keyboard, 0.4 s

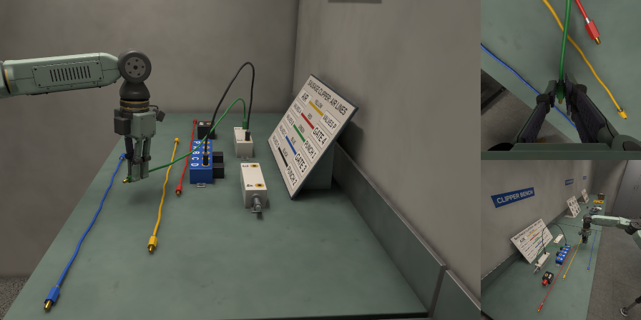R -239 379 842, -5 100 -5, 82 1 -57, 14. Base. Camera 452, 1 38 93, 100 -2 0

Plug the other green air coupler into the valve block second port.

> a1 r22 w9 i21 q1 j1 x14
